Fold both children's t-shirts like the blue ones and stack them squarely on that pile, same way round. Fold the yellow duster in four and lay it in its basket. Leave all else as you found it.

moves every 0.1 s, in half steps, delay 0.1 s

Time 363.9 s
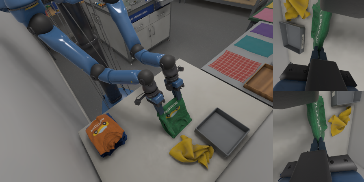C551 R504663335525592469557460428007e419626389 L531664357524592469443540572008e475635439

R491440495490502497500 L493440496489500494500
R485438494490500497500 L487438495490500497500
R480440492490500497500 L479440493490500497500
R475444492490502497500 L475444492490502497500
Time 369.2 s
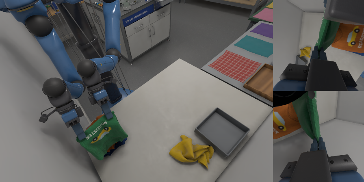C551 R417631296521582446555445437007e381641378 L444632317521582446444555562008e440624418

R477518526502500501500 L479518527504500502500
R479518527504500502500 L479518527
R479518527503502504500 L477520526501502503500
R478520525 L477520526503502504500
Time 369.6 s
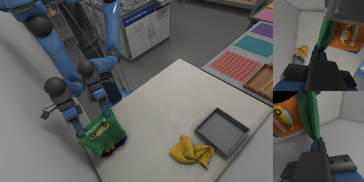C551 R412636302519583448556447437007e378644384 L439636323519583448444553563008e438628422

R480522526501500503500 L480520526
R480522526 L481522524501500503500
R479524523504500502500 L481524524
R480524521 L479524523502500501500
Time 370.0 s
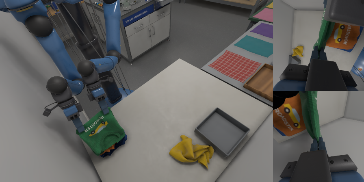C551 R408641308517584448557449436007e374647391 L435641329517584449443551564008e437632427

R482524522501500503500 L482526522504500502500
R482526522501500503500 L483524520
R484524519 L484524519501500503500
R488518514502500501500 L488518514
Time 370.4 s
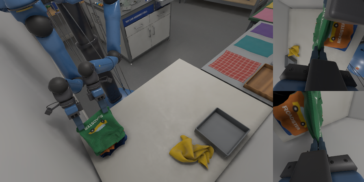C551 R403647313516585450558451435007e371649397 L430647334516585450443549565008e436635432

R492514511 L492514511
hold
R497502501 L499502502
hold
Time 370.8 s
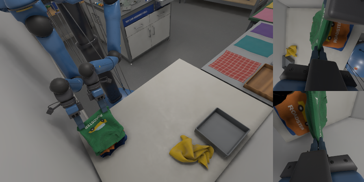C551 R402650315516586451558452434007e369650401 L428650336515585450442549565008e436637435

R500500500
hold
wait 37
R498504504499500502500 L498504504
R494510508 L494510508502500501500
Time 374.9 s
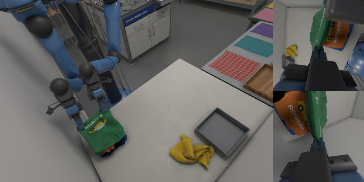C551 R402650315516586451558452434007e369650401 L428650336515585450442549565008e436637435

R490516511 L490516511
R488520514502502501500 L488522514
R487526516 L487524516501500503500
R488528514499500502500 L485526515501502503500
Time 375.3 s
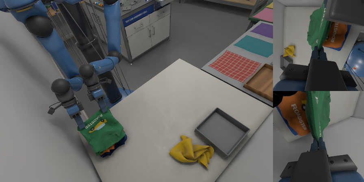C551 R400654317514586451558453434007e367651405 L427654339515586451442548566008e435638437

R487528516501500503500 L488528514
R487528516501500503500 L488528514502500501500
R488528514 L488528514
R489530512 L488530514501500503500
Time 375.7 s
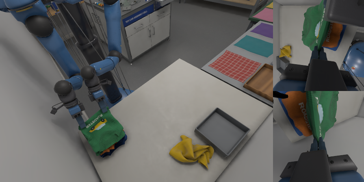C551 R397660321513586451559454433007e364652412 L424660342513587452442546567008e435641441

R489530512502500501500 L489530512
R489530512 L490530511502500501500
R491530509501500503500 L490528511
R494526508 L493526510
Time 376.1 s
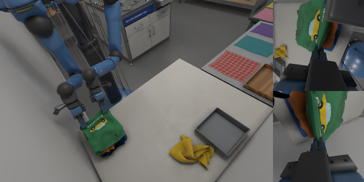C551 R395667324512587452559455433007e362652418 L421667345513587453441545567008e436642445

R494520508 L494522508502500501500
R495516506 L495516504
hold
L499502502
